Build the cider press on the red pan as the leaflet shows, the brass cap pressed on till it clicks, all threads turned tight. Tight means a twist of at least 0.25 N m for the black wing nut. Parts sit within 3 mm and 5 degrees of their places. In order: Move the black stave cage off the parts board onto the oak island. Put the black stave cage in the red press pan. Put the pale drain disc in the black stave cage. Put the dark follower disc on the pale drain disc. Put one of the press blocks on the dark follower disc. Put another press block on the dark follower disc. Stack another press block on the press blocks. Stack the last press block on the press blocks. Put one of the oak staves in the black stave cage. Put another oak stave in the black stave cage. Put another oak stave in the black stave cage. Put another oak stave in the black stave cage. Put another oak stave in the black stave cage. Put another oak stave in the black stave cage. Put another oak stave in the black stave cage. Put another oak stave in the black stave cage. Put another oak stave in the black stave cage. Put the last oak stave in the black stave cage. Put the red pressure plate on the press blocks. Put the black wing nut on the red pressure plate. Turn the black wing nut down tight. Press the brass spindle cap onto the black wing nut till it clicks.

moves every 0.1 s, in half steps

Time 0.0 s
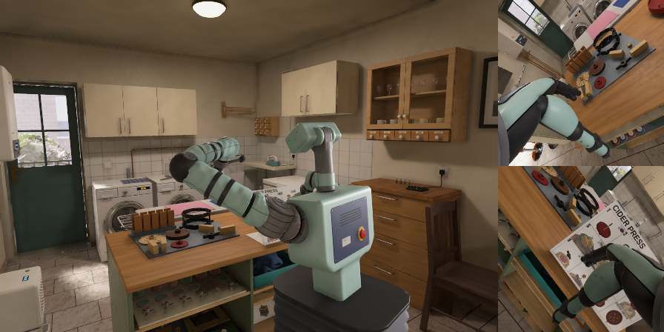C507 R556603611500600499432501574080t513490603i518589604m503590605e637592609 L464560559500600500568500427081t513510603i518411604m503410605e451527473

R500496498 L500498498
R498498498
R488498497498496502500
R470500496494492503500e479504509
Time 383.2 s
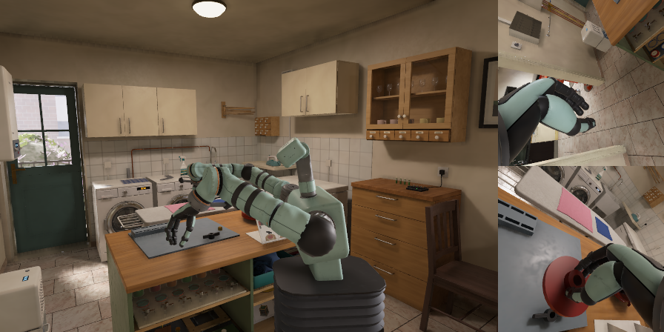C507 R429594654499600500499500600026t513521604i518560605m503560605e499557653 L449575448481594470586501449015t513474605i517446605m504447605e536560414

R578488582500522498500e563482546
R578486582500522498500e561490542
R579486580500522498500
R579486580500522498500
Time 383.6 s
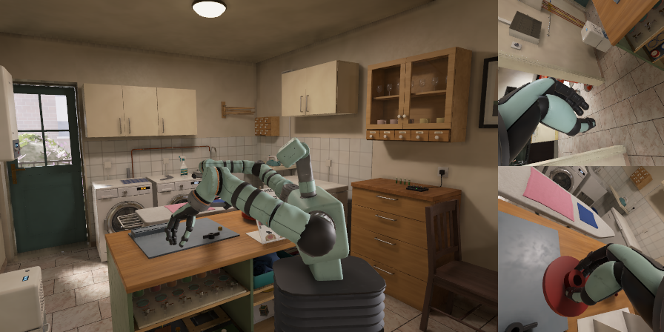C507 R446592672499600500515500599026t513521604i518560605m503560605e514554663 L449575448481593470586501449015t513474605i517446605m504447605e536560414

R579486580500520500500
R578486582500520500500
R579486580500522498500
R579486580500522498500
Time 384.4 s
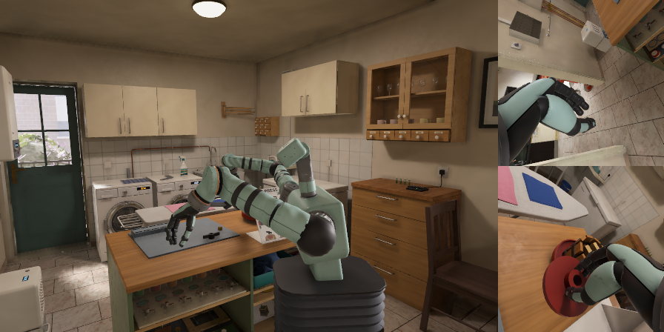C507 R479589708499600499546501589026t513521604i518560605m503560605e540557673 L449575448481593470586501449015t513474605i517446605m504447605e536560414

R577484578500520500500
R577484578502520500500
R577484578502520498500
R577484578502520498500
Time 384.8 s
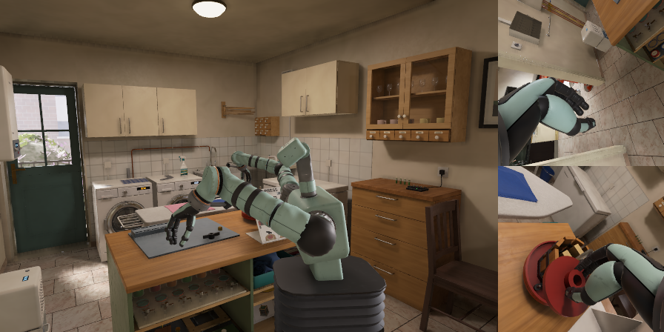C507 R496586726500600499559501581026t513521604i518560605m503560605e547559674 L449575448481593470586501449015t513474605i517446605m504447605e536560414

R577484578502520500500
R577486576502520500500
R575492576502520500500
R570498571502518498500
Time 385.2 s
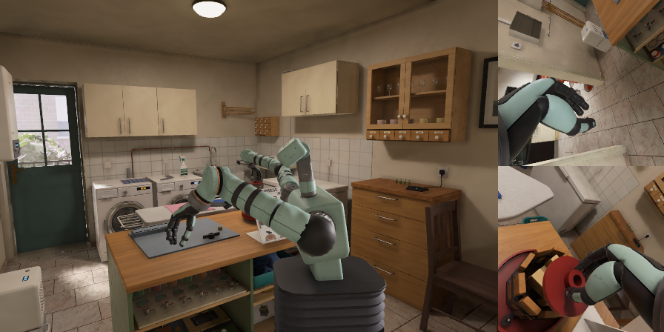C507 R512585744499600498571502571026t513521604i518560605m503560605e547559674 L449575448480593470586502449015t513474605i517446605m504447605e536560414

R552512553504514499500
R532522532504508500500
R516514514504504500500
hold
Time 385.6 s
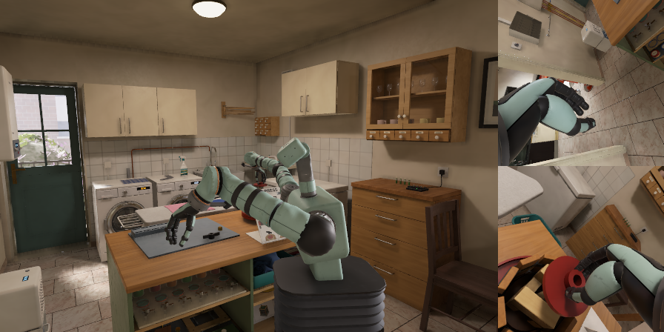C507 R518590751500600500575500566026t513521604i518560605m503560605e544559674 L449575448481593470586501449015t513474605i517446605m504447605e536560415

hold
hold
hold
hold
R503494494 L502498496
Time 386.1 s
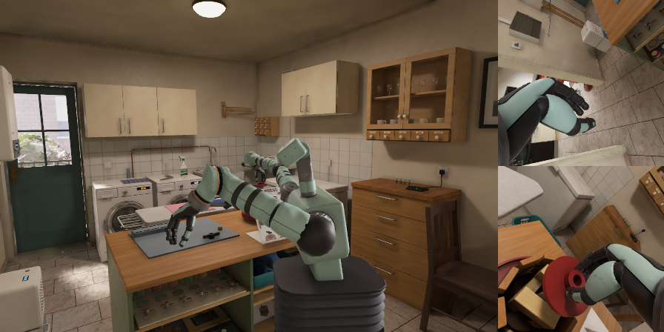C507 R518590751500600500575500566026t513521604i518560605m503560605e544559674 L449575448481593470586501449015t513474605i517446605m504447605e536560414

R503492492 L503498492
hold
hold
hold
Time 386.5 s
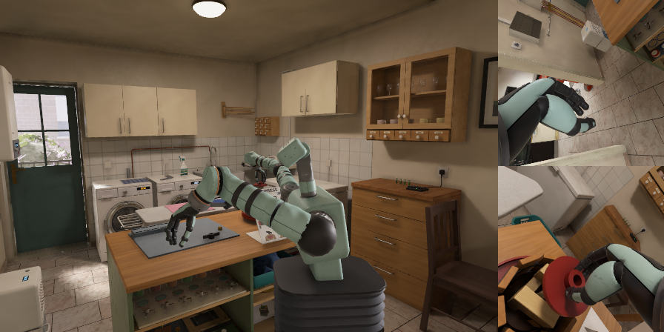C507 R518590750500600500575500566026t513521604i518560605m503560605e545559674 L449575447481593470586501449015t513474605i517446605m504447605e536560414

hold
R499494496499500496500
R497492496499500494500
R499492496
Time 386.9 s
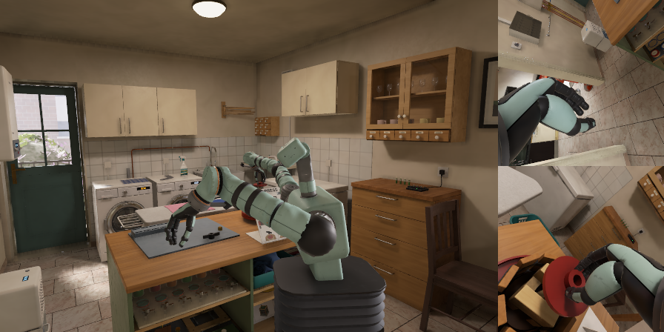C507 R517590750502600500575499566026t513521604i518560605m503559605e543559674 L449575447481593470586501449015t513474605i517446605m504447605e536560414

hold
hold
hold
hold
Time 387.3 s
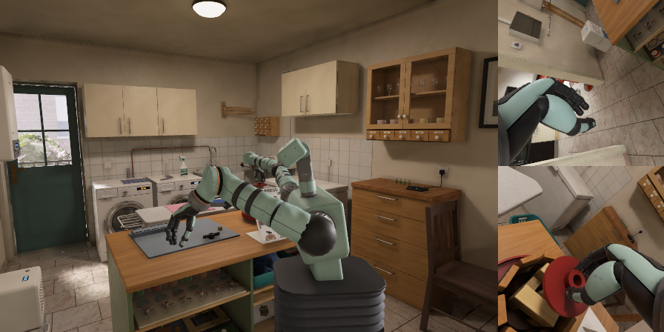C507 R518590750502600500575498566026t513521604i518560605m503559605e543559674 L449575447481593470586501449015t513474605i517446605m504447605e536560414

R504498497500500502500
R506504497501500504500
R506508497
R504514497
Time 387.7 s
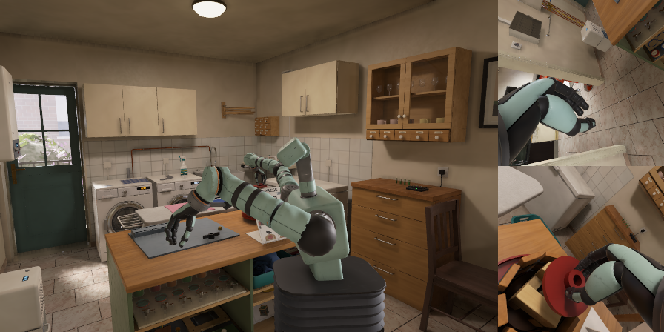C507 R518593750501600500575499566026t513521604i518560605m503560605e545559675 L449575447481593470586501449015t513474605i517446605m504447605e536560414

R502524496
R500534498
R502540498
R502542496
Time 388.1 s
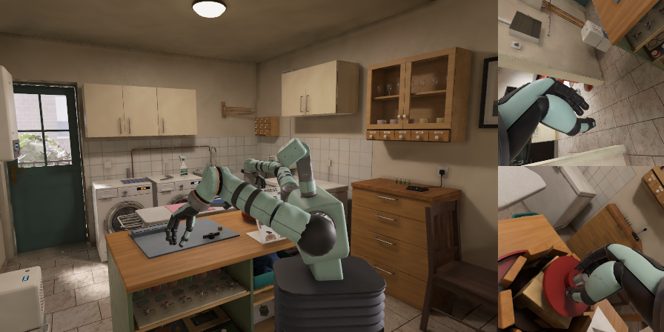C507 R518602750501600500575499566026t513521604i518560605m503560605e547560675 L449575447481593470586501449015t513474605i517446605m504447605e536560414

R502532496
R504518497
R504504497
R504496497
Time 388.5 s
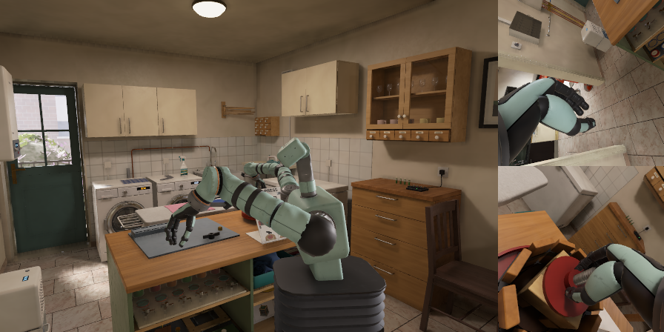C507 R518607750501600500575499566026t513521604i518560605m503559605e548561675 L449575447481593470586501449015t513474605i517446605m504447605e536560414

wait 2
R502496498t500515496i499489497m501494498
Rt500505499i500496499m500498499
Rt500499500i500501500m500501500
Rt500499500i500502500
Rt500499500i500502500m500502500
Rt500498500i500502500m500503500
Rt500494500i500505500m500506500
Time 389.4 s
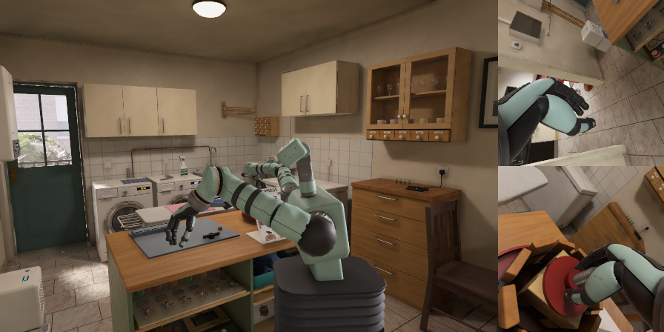C507 R518607750501600500575499566032t513518605i518563605m503562605e547561675 L449575447481593470586501449015t513474605i517446605m504447605e536560414

Rt500493500i500505500m500506500
Rm500504500
hold
R502492498 L502498498
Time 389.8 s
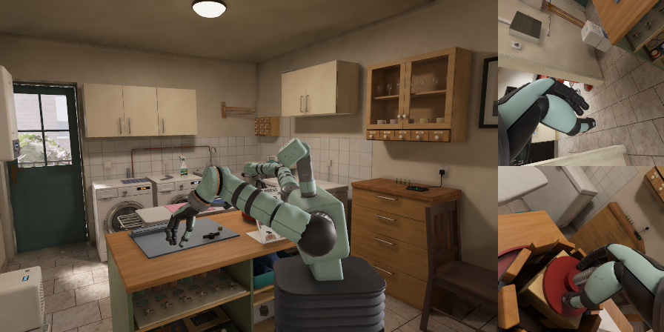C507 R518607750501600500575499566043t513511605i518567605m503568605e547561675 L449575447481593470586501449015t513474605i517446605m504447605e536560414

R502466498
R502438498
R502418496
R495412491500498500500
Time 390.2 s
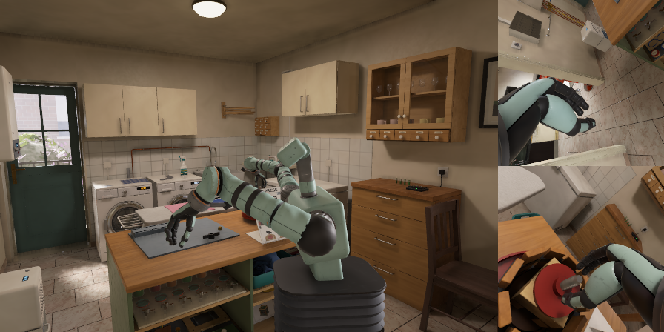C507 R518595750500600500575500566044t513511605i518568605m503568605e546560675 L449575447481593470586501449015t513474605i517446605m504447605e536560414

R472436462500488500500
R450464429500478500500
R442480414500472500500
R439490410500470500500e524508503
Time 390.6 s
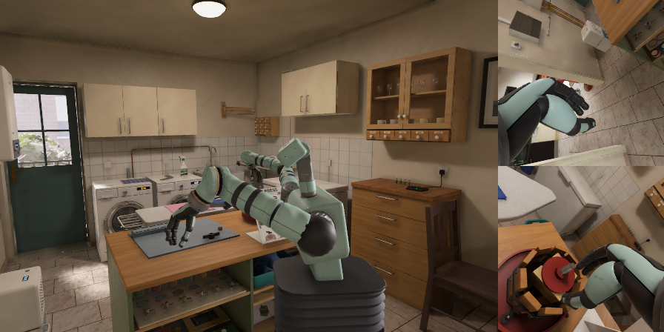C507 R508586737500600501564499577044t513511605i518568605m503568605e552559674 L449575447481593470586501449015t513474605i517446605m504447605e536560414

R437496409498472500500
R434498411498472500500
R434498411498470500500
R436496411496470500500
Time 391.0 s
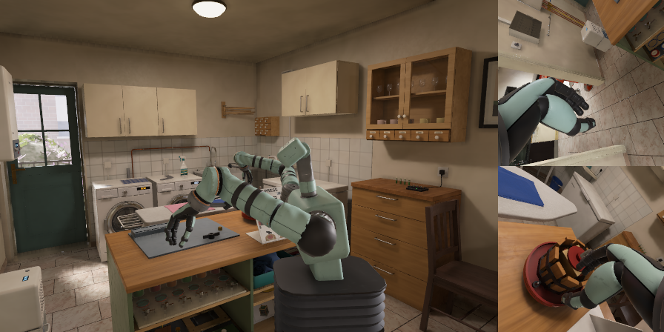C507 R494586718500600501546499589044t513511605i518568605m503568605e553559675 L449575447481593470586501449015t513474605i517446605m504447605e536560414

R436496411496470500500
R437498409498470500500
R437498409498472500500
R437498409498472502500
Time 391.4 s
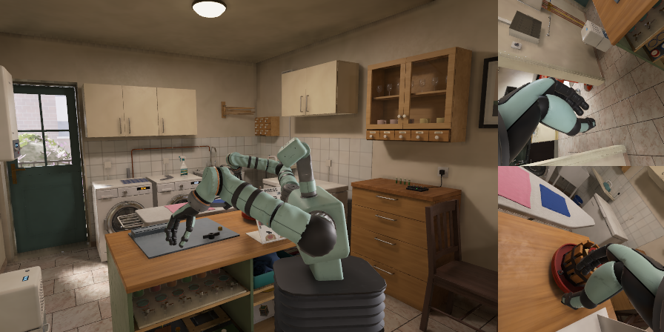C507 R480586699501600501525499597044t513511605i518568605m503568605e547558674 L449575447481593470586501449015t513474605i517446605m504447605e536560414

R437498409498470502500
R436498411498470500500
R434496411498470500500
R436496411498470500500
